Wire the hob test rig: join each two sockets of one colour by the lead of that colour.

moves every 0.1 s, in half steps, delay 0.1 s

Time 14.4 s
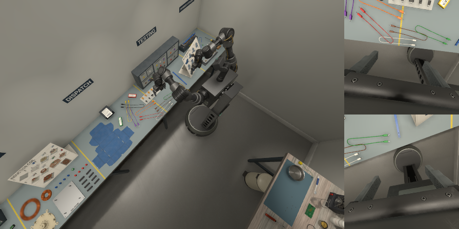C568 R560786486500600500572500569110e618709521 L469782420500600500572500569110e515715376

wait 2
L499500499503500500500
L496498496504498501500
L494498491508498503500
L492498489511496503500
L489500486516496502500
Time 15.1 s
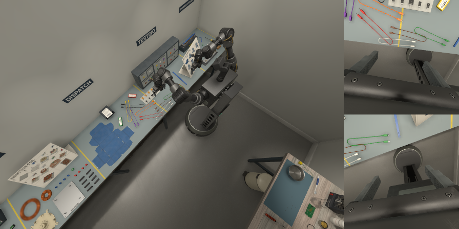C568 R560786486500600500572500569110e618709520 L469782419499600503571498570110e515716374

L486500483520496503500
L483500483523496503500e503532441
L482500484525494503500e505536436
L480502486530494505500e501546432
L479504490532494505500e496560425
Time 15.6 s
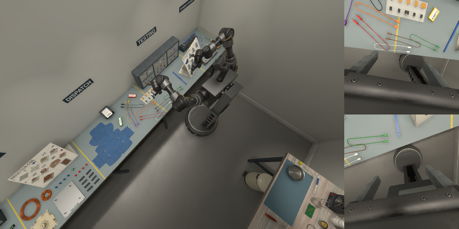C568 R560786486500600500572500569110e618709520 L464782415496597523568486571110e516723361

L477506494535496505500e494570428
L476506501538496505500e488580431
L474504511541498505500e484590435
L474502520544498505500e481596440
L474500531544500505500
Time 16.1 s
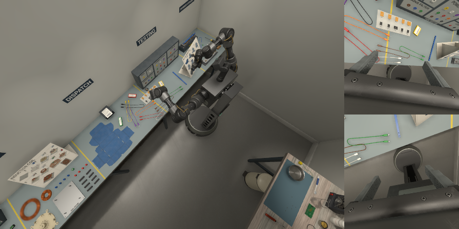C568 R560786486500600500572500569110e618709520 L459783415492585552567466566110e513741343

L476496544545502503500
L478488558548504503500
L481476572549508505500e451616495
L487464583551512506500e448608512
L495448592551516509500e445598526
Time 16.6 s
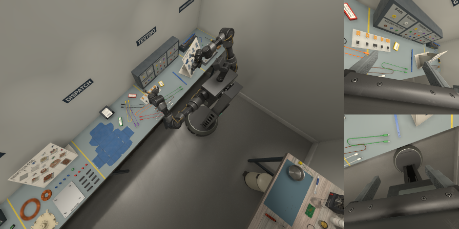C568 R560786486500600500572500569110e618709521 L453780428492557582571446545110e504768336

L506430600549520513500e437588545
L515412603548526520500e436574560
L526398603549530527500e436558569
R501500501 L539384599549534536500e443536579
L551378595549536541500e443520584
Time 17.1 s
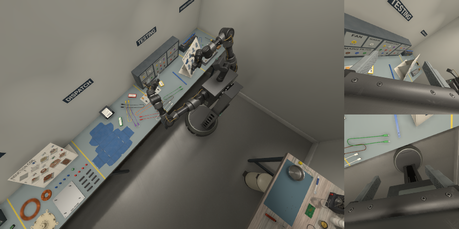C568 R560786486500600500572500569110e618709521 L456761453506518598585447504110e489789348

L561382600548536540500e447506594
L570404617538540530500e445490613
L571442641524542516500e448478627
L572486662504542501500e454470638
L573526672486538491500e468462644
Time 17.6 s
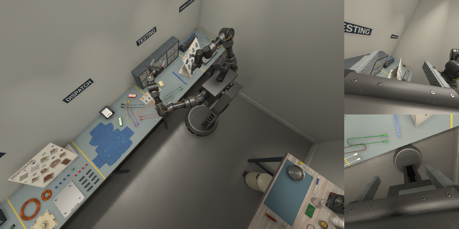C568 R560786486500600500572500569110e618709521 L472738483538493592589474462110e475788374

L576552669472534486500e480456640
L582570658465530487500e493454633
L585576644460526491500e505448627
L585580629459520495500e515446620
L580580615459516501500e523444612
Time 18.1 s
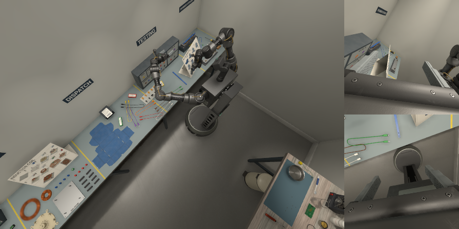C568 R560786486500600500572500569110e618709520 L492752522562511578573455449110e470777408

L576578600460512505500e530444602
L570576585463510508500e536444594
L560570573466506511500e540444584
L552564561466504514500e545446577
L541556550470500515500e545450565
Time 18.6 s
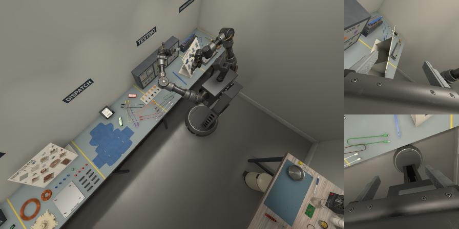C568 R560786486500600500572500569110e618709520 L510770545567538564572444458110e478763434

L534552543474500517500e545454560
L524544533479498515500e541458547
L518536527481498515500
L513528521484498515500
L508524517487498513500
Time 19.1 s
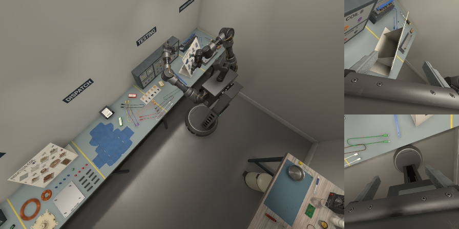C568 R560786486500600500572500569110e618709521 L516782554560558555579447469110e488752448

L504518513489496511500
L501514510491496508500
L501506507496498507500
L500504503
hold
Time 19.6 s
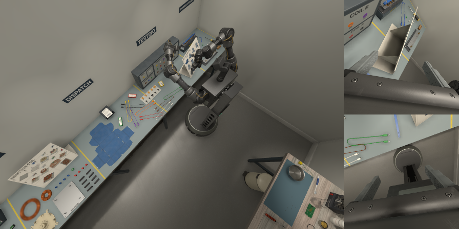C568 R560786486500600500572500569110e618709521 L517785557554566551584451475110e495748454

hold
hold
R511500517499502499500 L510496502500502506460
R522500537499506496500 L518492504501504513460
R539502563496512493500 L531486509503506523460e532460505
R550502582494518491500 L542484512504508530460e542450506
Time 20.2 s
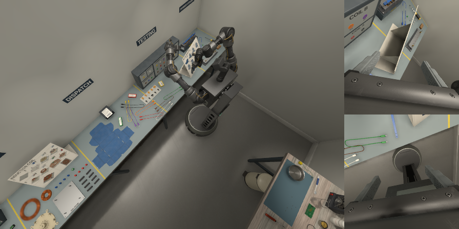C568 R562786490502600499574499568110e620709523 L519784557551569551586456473095e496747455

R560502595490524490500 L549482510505510534460
R564502602489528491500 L551482509505510537471
R563502604489532491500 L548486506504510535500
R561502602489534491500 L545488506503510531500
R561502600489538494500 L535490502503508525500
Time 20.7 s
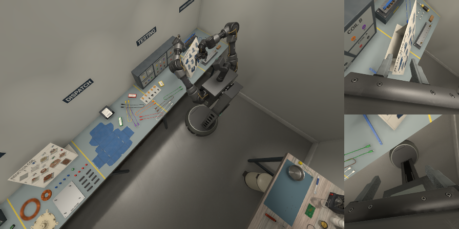C568 R577787515508599489587499549110e634712542 L531781559534580550592483464044e508734457

R561502600490540498500 L523494500501506518500
R560502598492540500500 L513496499501502510500
R559502600493540501500e587526540
R557502601493542504500e590526535
R557502598494540506500
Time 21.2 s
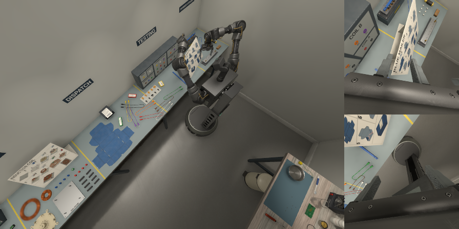C568 R592788540502598478599501517110e655719558 L535779560526582550592494462044e515729458

R560502598496540507500
R561502600497540508500
R561500602500540511500
R560500604501538513500
R559502600504536513500e574534503
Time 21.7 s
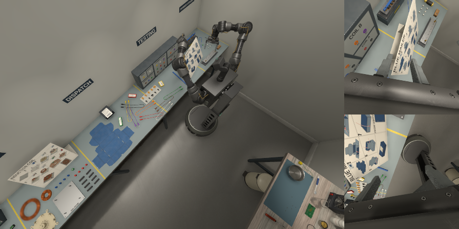C568 R607788564486596476598509482110e676728564 L535779560526582550592494462044e515729458

R553502591504530513500
R543500573506524511500
R531500554506516509500
R515498527504508504500
R504498510
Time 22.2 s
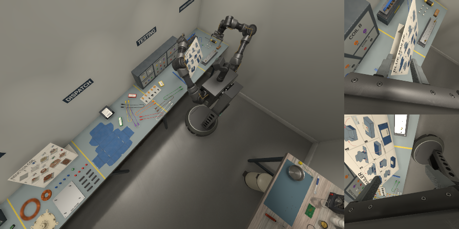C568 R618789582473595482591519463110e691736566 L535779560526582550592494462044e515729458

hold
R497498500501500499500
hold
R500500500
B500500495
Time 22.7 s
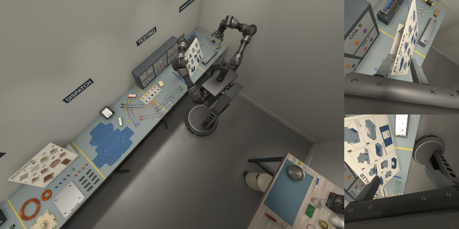C568 R618789583473595483590519462110e691737566 L535779560526582550592494462044e515729458

L500500500 B500500481
L501500501 B500500463
R506500500 L506500503500502500500 B500500450
B500500451
B500500463
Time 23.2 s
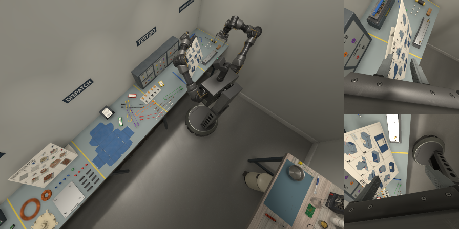C568 R634789583471595486586519452110e703737559 L549780569532582547587494451044e517729468

B500500481
L490498496
R489498497
L494500497
R501500501
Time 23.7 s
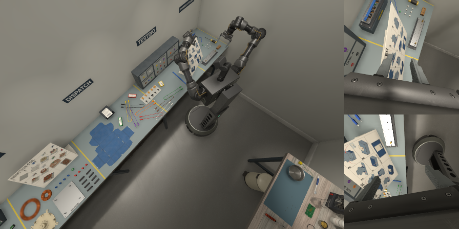C568 R641789582471595488583519448110e711737553 L555779572535582545584494447044e520729475

hold
hold
hold
hold
L501512513499500496500
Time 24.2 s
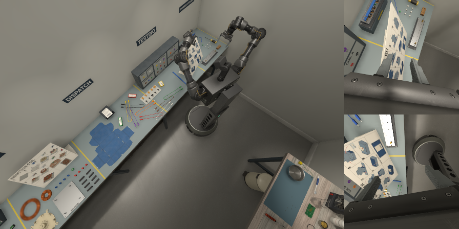C568 R642789582470595488583519448110e711737553 L555779572535582545584494447044e519729475

L504526530497498489500
L504548550495496480500
L498564564493492473500
L488576565490490467500
L478578558489488466500
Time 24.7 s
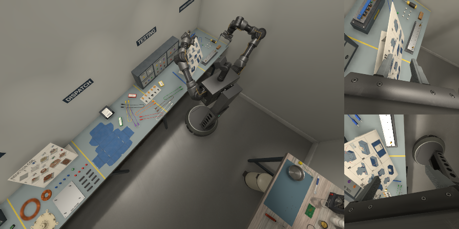C568 R642789582470595488583519448110e711737553 L556789582545578543584479450044e519739483

L470576546488488465500
L469570536490488467500
L470558529493490473500
L477542520496494482500
L487522510497498491500
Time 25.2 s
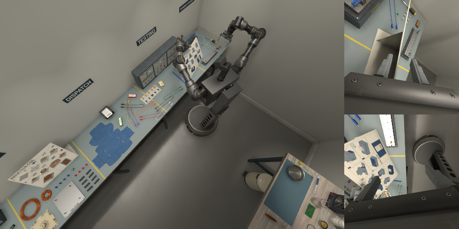C568 R641789582470595488583519448110e711737553 L549806592561568542579453461044e516761494

hold
hold
hold
hold
L510504493500498500500
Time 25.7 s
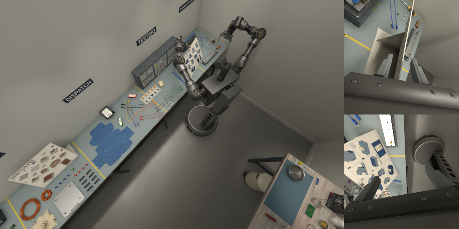C568 R642789582470595488583519448110e711737553 L548808593562567541578451461044e516765495

L523508486500496500500
L531514486
L534520495500498500500
L534528506500498500500
L530530516
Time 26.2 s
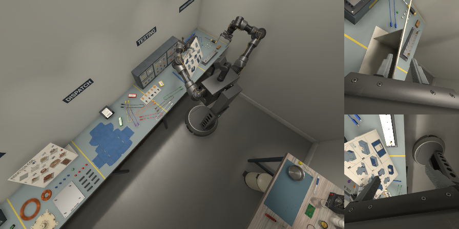C568 R641789582470595488583519448110e711737553 L554812591561567543579451463044e513765494

L527530519
L523524514
L513514507
hold
hold
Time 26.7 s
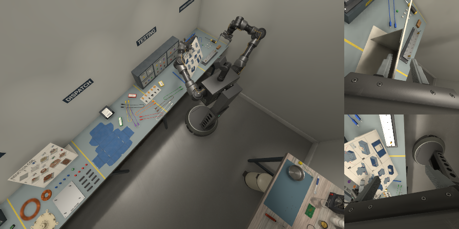C568 R642789582470595488583519448110e711737553 L560817595561567543579451463044e517769497

hold
hold
L500498500500500500496
hold
hold
L500500500500500500496
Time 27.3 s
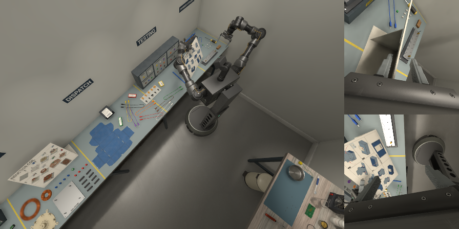C568 R642789582470595488583519448110e711737553 L559817595561567543579451463040e517769497

hold
L500500500500500500496
hold
L500500500500500500496
hold
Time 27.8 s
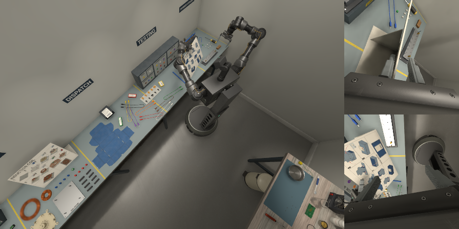C568 R642789582470595488583519448110e711737553 L559817595561567543579451463032e517769497

L499500499500500500496
hold
L500500500500500500496
hold
L501498499500500500496
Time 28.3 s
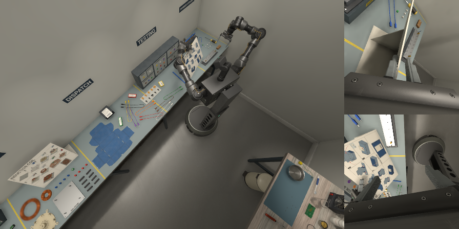C568 R641789582470595488583519448110e711737553 L559817595561567543579451464020e517769497

hold
L500500500500500500496
L500500500
L501500499500500500497
hold
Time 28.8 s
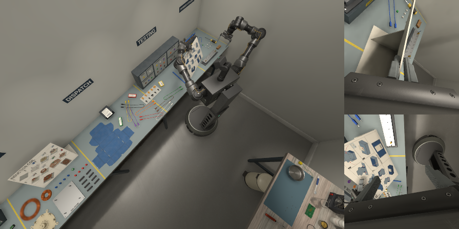C568 R641789582470595488583519448110e711737553 L559817595561567543579451463012e517770497

L499498499500500500497
hold
L500498500500500500497
hold
hold
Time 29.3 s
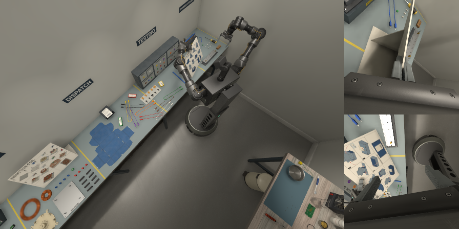C568 R642789582470595488583519448110e711737553 L559818595561567543579451463003e517769497

L499498499500500500505
hold
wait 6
L500498497
hold
hold
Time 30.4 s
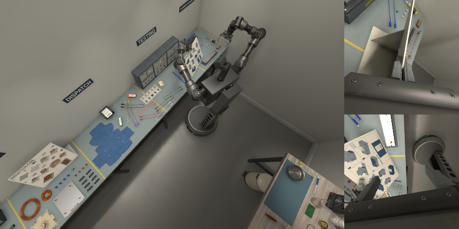C568 R642789582470595488583519448110e711737553 L559818595561567543579452463003e517769497

hold
L503478497
L506458494
L510430490501502499500e504454487
L514412483500504497500
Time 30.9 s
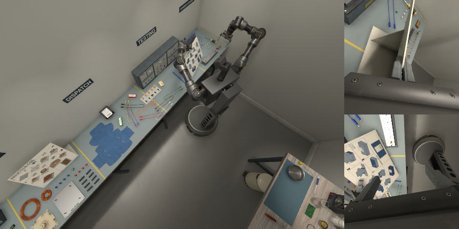C568 R641789582470595487583519448110e711737553 L560814594561567543580452463003e517767497

L517396475501512499500
L522388465501518499500
L515392446501526499500
L503402429501532499500
L481426409501536499500
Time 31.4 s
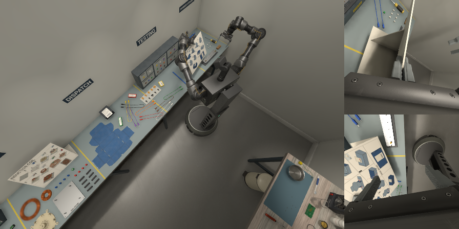C568 R642789582470595487583519448110e711737553 L564790587566567535574451454003e521753493

L463448394501538499500
L450468386500538500500
L444478384500538500500
L447488384499536499500
L449492382499534499500
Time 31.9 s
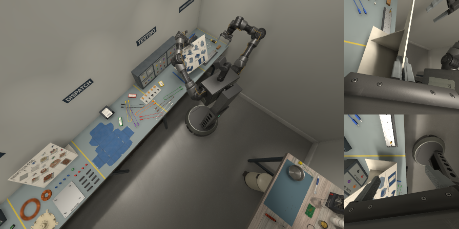C568 R641789582470595487583519448110e711737553 L556778562573567513556452433003e511742480

L453496381500532500500
L453496381500530500500
L459498384499530499500
L463500394499526499500
L472500418499520499500
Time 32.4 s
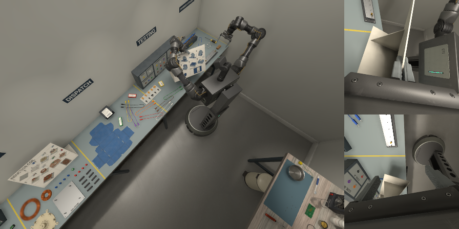C568 R641789582470595487583519448110e711737553 L544776533574567493536452420003e499736462

L481500440499514499500
L489500466
hold
L499500499
hold
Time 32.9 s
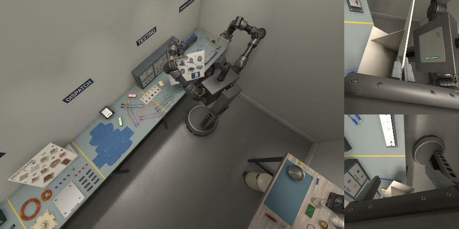C568 R641789582470595488583519448110e711737553 L540776520573566485527451417003e495733453

hold
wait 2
L500500500
L500500500497502500500
hold
hold
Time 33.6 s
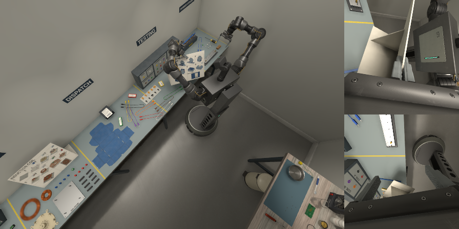C568 R641789582470595488583519448110e711737553 L540777520573566484526451417003e496733454

hold
hold
R499496499 L501496499
R500490500e500490500 L501488499500500500500e496488493
R500478500e501478501 L500476500e496476493
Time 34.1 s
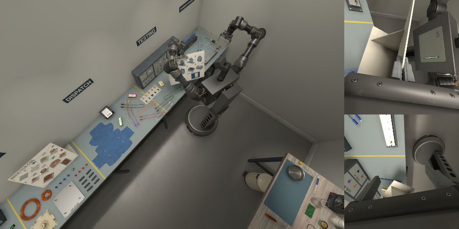C568 R641788582470595488583519448110e711737553 L540776520573566484526451417003e496733454

R501466499e501466501 L499464499e496464496
R501456499e500458500 L500456497e500458500
R501448499e497450497 L501446499e503452500
R501444499e497448497 L500444500e504450501
R500446500e497448497 L500444500e504450501
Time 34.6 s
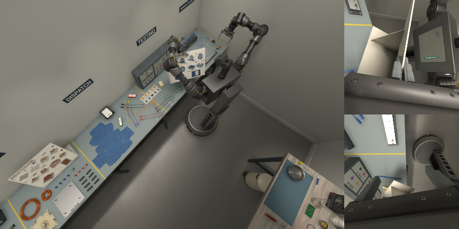C568 R641778582470595488583519448110e710728553 L540766520573567484526451417003e496724453

R500450500e499452499 L500450500e501454501
R500458500e500456500 L501456499e500456500
R501456499e501456501 L500456497e500456500
R501456499e501456501 L500454497e500454500
R500452500e500454500 L500450500e501452501
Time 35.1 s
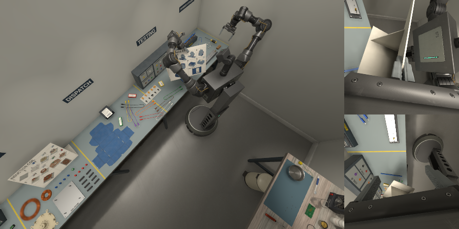C568 R642766582470595488583519448110e710716553 L540754520573567484526451417003e496713453

R500452500e500452500 L500450500e501452501
R500452500e500454500 L500452500e500454500
R500452497e500454500 L500452500e500454500
R500456497e500456500 L499454499e500456500
R501458499e500456500 L500456497e501456501
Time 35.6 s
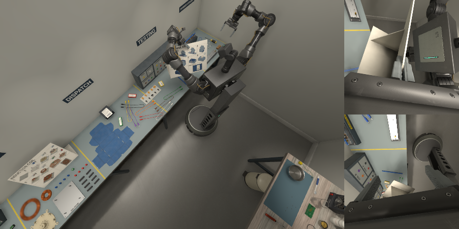C568 R641755582470595488583519448110e710704553 L540742521573567484526451417003e496701453

R500456500e500456500 L501456499e501456501
R500456500e500456500 L501456499e500456500
R500456500e500456500 L500456500e500456500
R501458499e501456501 L499454499e500456500
R500460500e503458503 L499458499e499456501
